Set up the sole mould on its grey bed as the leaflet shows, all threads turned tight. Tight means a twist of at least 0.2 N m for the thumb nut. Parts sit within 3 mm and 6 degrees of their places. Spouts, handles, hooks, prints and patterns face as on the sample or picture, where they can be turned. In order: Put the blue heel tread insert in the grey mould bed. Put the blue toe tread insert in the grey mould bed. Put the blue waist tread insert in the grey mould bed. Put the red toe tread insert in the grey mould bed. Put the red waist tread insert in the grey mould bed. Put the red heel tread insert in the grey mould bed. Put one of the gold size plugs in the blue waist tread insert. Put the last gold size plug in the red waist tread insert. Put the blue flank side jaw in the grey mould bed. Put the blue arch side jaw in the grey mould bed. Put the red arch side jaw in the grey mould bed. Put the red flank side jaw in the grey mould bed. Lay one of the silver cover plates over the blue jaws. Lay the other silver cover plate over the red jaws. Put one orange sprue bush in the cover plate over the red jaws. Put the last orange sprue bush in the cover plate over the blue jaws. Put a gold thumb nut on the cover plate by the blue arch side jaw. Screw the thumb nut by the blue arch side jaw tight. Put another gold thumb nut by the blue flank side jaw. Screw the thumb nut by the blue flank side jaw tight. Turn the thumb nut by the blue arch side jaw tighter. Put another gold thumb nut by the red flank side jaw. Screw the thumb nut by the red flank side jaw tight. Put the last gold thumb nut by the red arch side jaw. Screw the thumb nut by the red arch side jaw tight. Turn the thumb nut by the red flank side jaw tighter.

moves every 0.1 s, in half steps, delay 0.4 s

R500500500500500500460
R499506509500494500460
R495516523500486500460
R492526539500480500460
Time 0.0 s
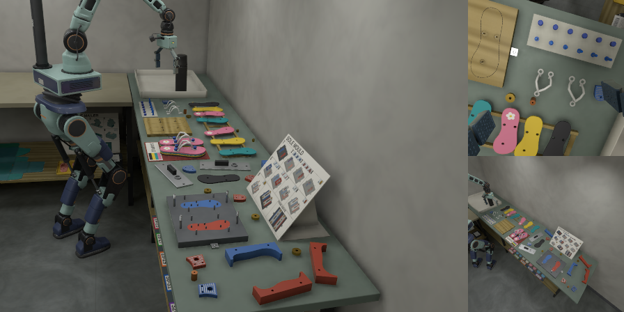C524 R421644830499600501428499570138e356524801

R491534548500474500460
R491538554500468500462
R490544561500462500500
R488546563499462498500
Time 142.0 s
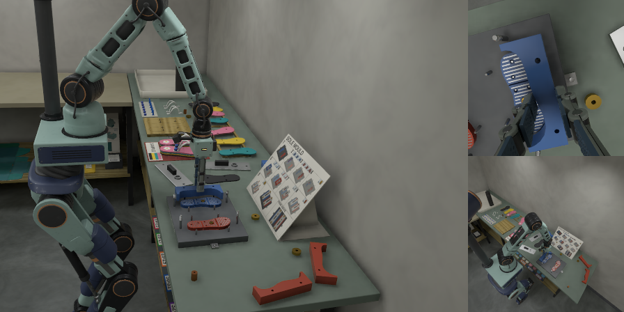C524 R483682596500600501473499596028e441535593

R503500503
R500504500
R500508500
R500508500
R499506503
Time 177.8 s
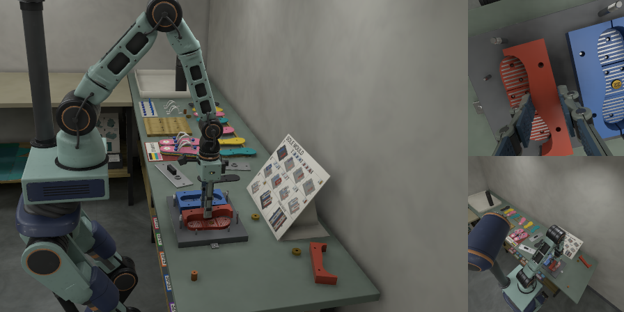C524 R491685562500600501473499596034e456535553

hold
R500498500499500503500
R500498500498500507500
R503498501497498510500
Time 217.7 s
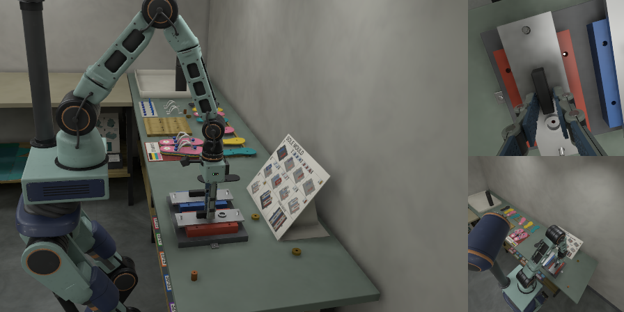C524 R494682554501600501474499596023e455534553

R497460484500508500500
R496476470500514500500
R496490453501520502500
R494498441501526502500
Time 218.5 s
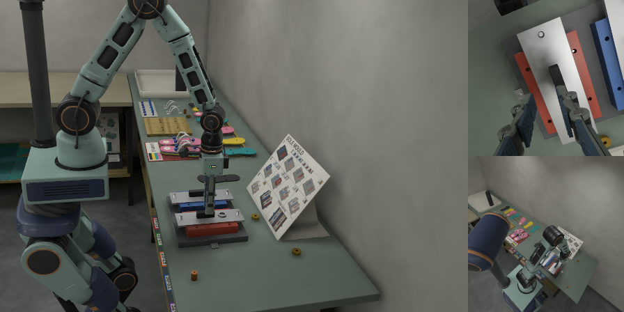C524 R493673546501600502486499599031e447529550

R492500416498538501500
R492500416498538501500
R490502419498536501500
R491504420498534501500
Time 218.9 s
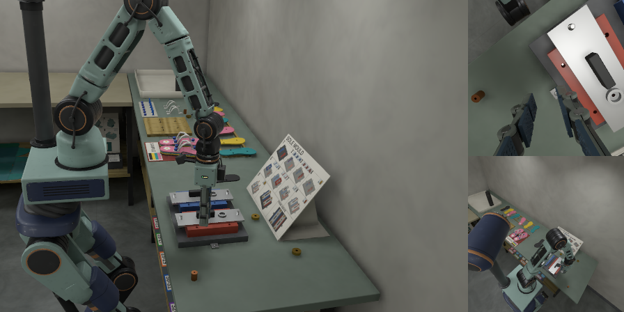C524 R491674529501600501512499599031e447528543

R491506427498534501500
R492512435498530501500
R494516447500524500500
R495526461500516500500
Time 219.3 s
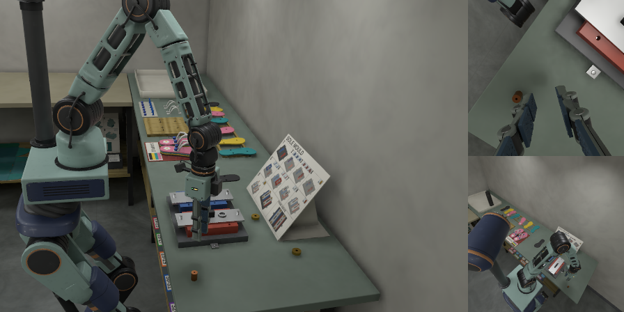C524 R489674511500600501539499592031e449530536

R499542479498508501500
R500548494
R500542500
R500528500499500498500
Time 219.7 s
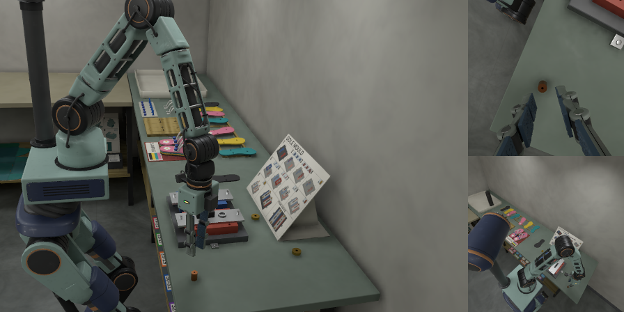C524 R488677498500600501558499582031e452533530

hold
hold
hold
hold
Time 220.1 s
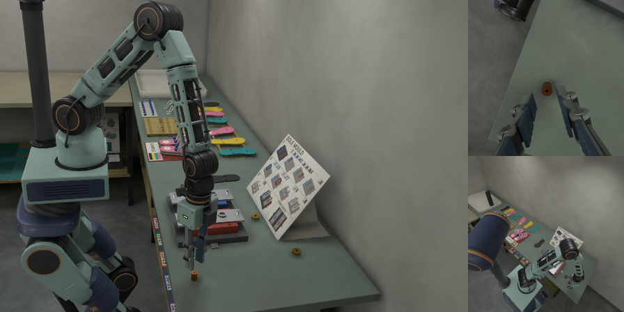C524 R488686497500600500559500581031e458538526

R500506500500494500500
R501510502500490500500
R501512502500486500500
R500514500500484500500
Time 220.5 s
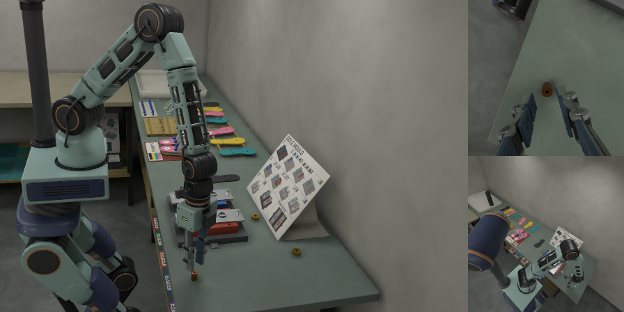C524 R488687496500600500559500581031e458539525

R500524500500488500500
R500532500500494500500
R500530500
R500520500
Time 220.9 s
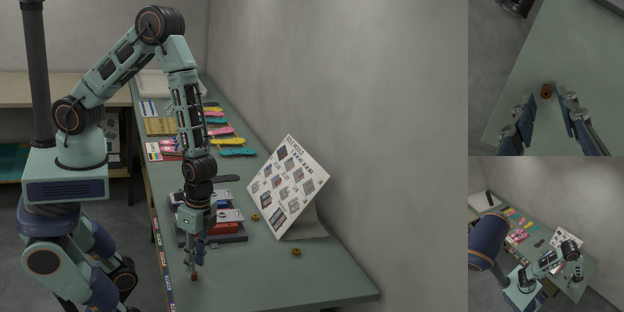C524 R488689497500600500552500585031e459540524

R500510500
hold
hold
R500500500500500500477
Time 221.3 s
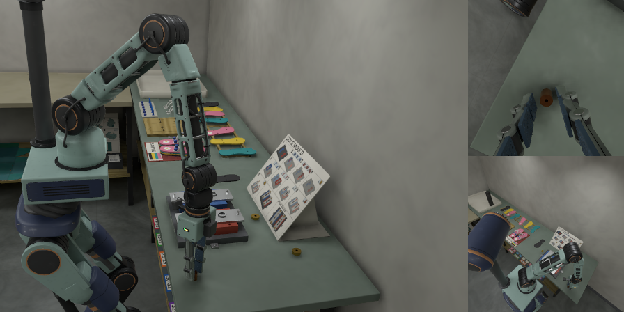C524 R488695497500600500549500587031e462544521

hold
hold
hold
hold
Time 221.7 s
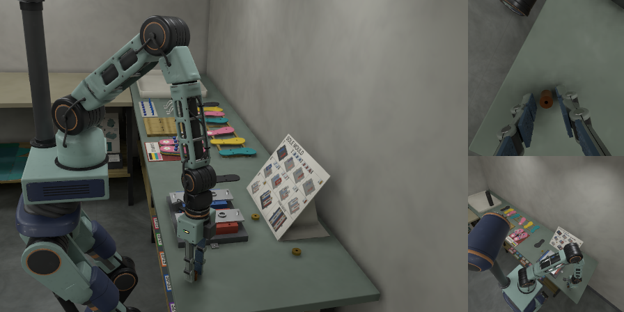C524 R488696497500600500549500587031e463545520

hold
hold
hold
R500478500
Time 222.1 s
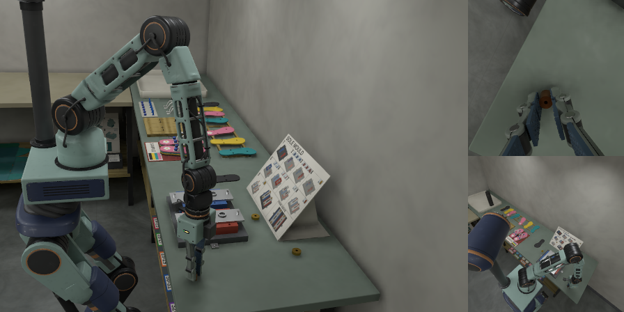C524 R488696497500600500549500587016e463545520

R500454500
R500434500
R501424502
R502428506501498502500
R502438512
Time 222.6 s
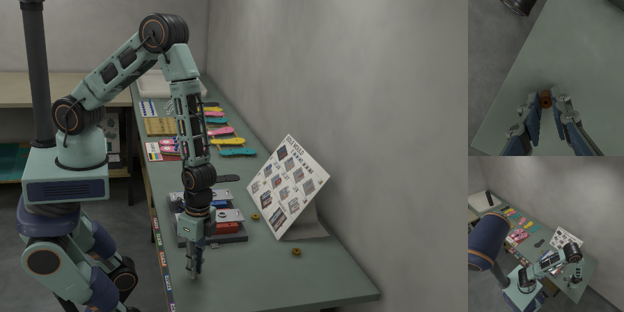C524 R488693497500600500549500587016e462544521

R509456531500496500500
R515476554500494500500
R521486573500492500500
R524490587500490500500
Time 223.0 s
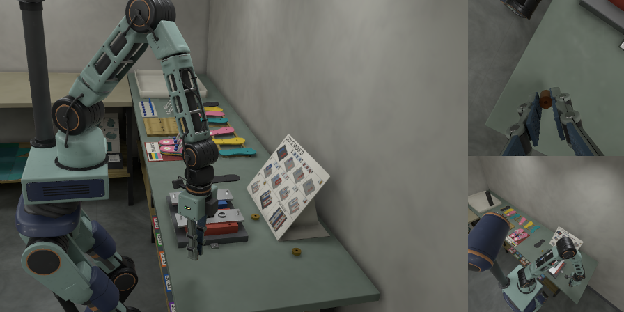C524 R488677498500600500548500588016e453534527

R525494595500488500500
R527498601502486499500
R528498603502486499500
R527500601502488499500
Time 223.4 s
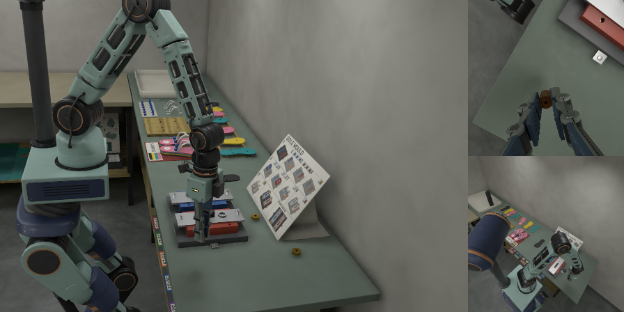C524 R492672510500600499544500590016e449530535

R526500599500488500500
R528500596500488500500
R524500585502490499500
R519504572502492499500
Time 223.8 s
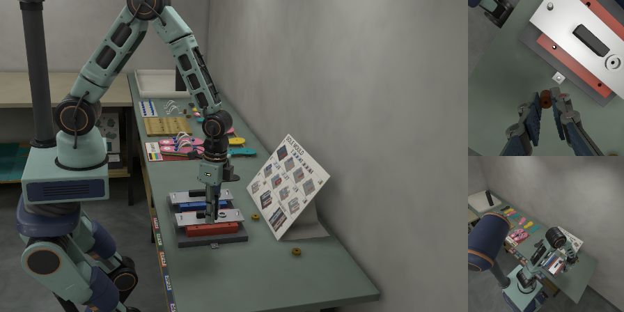C524 R497671532500600500534500594016e449529546

R513516548502494499500
R508530529
R505532513502498499500
R501524504
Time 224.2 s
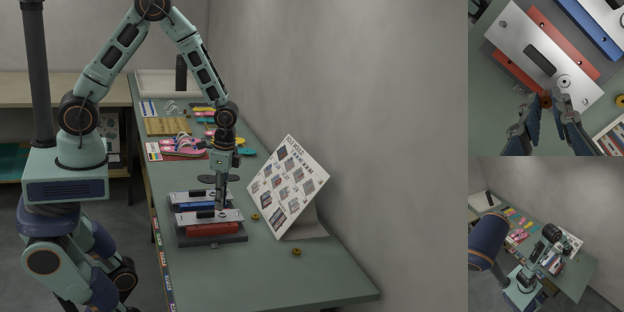C524 R502671552500600500527500596016e450531556

R500512500
hold
hold
hold
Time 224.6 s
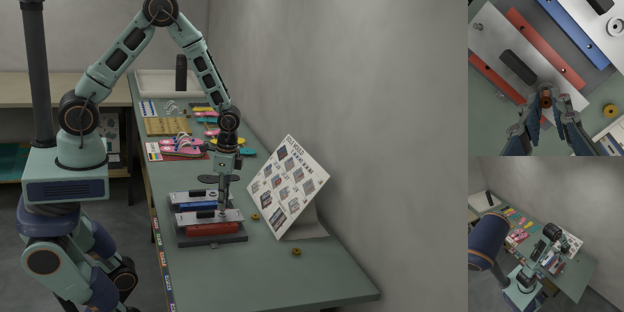C524 R504677557500600500524500597016e454534559

R498502501
hold
R498506501
R500508500
R500508500
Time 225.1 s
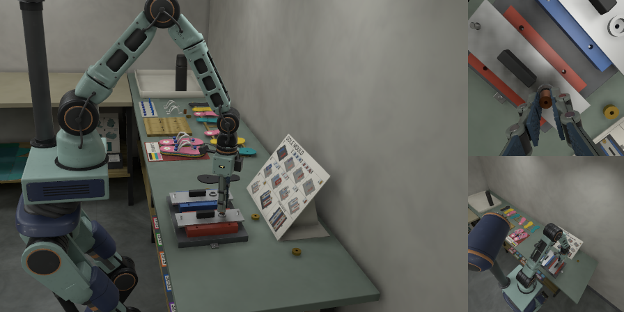C524 R504678557500600500524500597016e455535559

R502508499
R500508500
R500510500
R500510500
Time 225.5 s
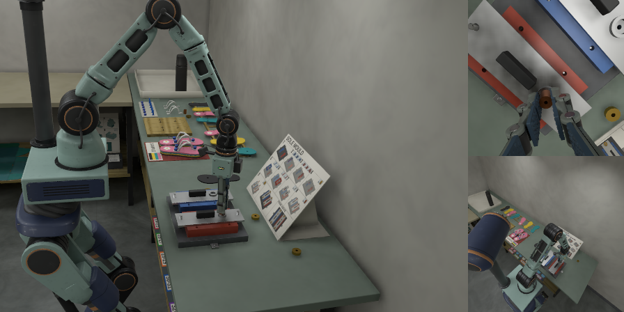C524 R504679557500600500524500597016e456536559

R500508500
R500500500
hold
hold
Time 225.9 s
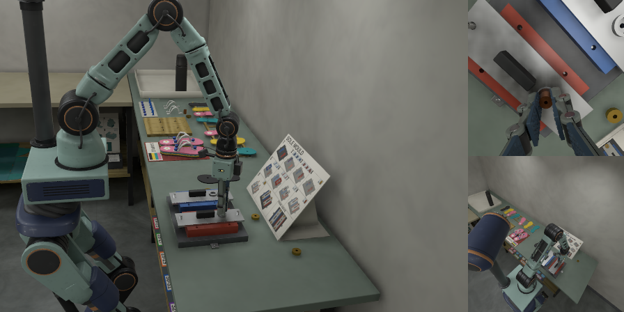C524 R504681557500600500524500597016e457537559

hold
hold
hold
R500500500500500500510
R500500500500500500509
